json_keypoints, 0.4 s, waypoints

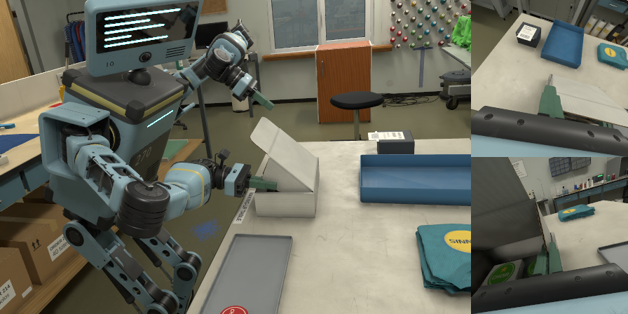R 541 -119 945, 99 4 -14, 4 -100 -3, 2. L 492 114 1102, 72 9 -69, 12 -99 0, 0. Base. Camera 787 -1050 1412, -32 87 -36, 95 30 -12
{"right": {"points": [421.8, -123.7, 961.7, 540.1, -107.9, 945.0, 540.9, -130.1, 944.4]}, "left": {"points": [405.8, 103.9, 1184.4, 493.5, 104.5, 1101.9, 491.0, 124.4, 1101.9]}, "base": [0.0, 0.0, 0.000]}

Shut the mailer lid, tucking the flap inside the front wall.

{"right": {"points": [423.6, -122.9, 962.4, 541.9, -109.3, 944.2, 542.4, -129.7, 943.7]}, "left": {"points": [430.9, 21.0, 1206.4, 507.8, 14.2, 1113.9, 506.7, 34.6, 1113.8]}, "base": [0.0, -0.4, 0.000]}
